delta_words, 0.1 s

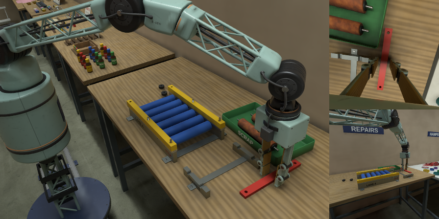R 282 688 645, -1 100 0, 50 0 -87, 47. Base. Camera 715, -5 54 84, 100 10 0

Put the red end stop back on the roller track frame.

R down 1 tipaway 0 close 40 B500500500
